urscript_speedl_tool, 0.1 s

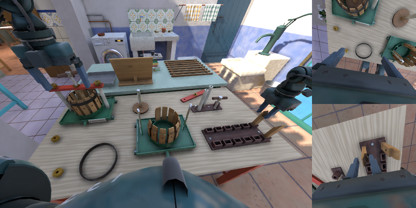R 542 391 351, 0 100 -1, 15 -1 -99, 31. L -293 189 295, -1 100 -2, 99 1 14, 110. Base. Head 7 43. Camera 509, 0 68 73, 100 0 0

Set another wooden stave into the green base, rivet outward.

speedl(in_tool([0.000, 0.000, 0.000, 0.00, 0.00, 0.00]), a=5) # right
rq_move(255) # right
speedl(in_tool([0.000, 0.000, 0.000, 0.00, 0.00, 0.00]), a=5) # left
rq_move(0) # left
set_base([0.000, 0.000, 0.00])
set_head([0.00, 0.00])
